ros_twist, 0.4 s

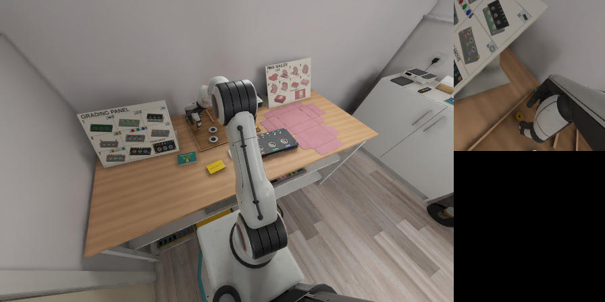R 792 15 63, 0 1 -100, 93 37 1, 23, tips 21 35 176, 22 98 178, 9 62 106, -14 57 94, -30 55 84. Base. Camera 12 126 731, 57 -25 -78, -40 -92 0

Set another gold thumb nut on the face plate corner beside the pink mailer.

twist: {linear: {x: -0.005, y: 0.016, z: -0.060}, angular: {x: 0.00, y: 0.00, z: 0.00}}
gripper: {position: 0.019}
thumb: {thumb_x: 0.001, thumb_y: 0.003, thumb_z: 0.001}
index: {index_x: -0.001, index_y: -0.008, index_z: 0.001}
middle: {middle_x: 0.000, middle_y: 0.000, middle_z: 0.001}
ring: {ring_x: 0.000, ring_y: -0.001, ring_z: 0.002}
little: {little_x: 0.001, little_y: 0.000, little_z: 0.000}
cmd_vel: {linear: {x: 0.000, y: 0.000}, angular: {z: 0.000}}
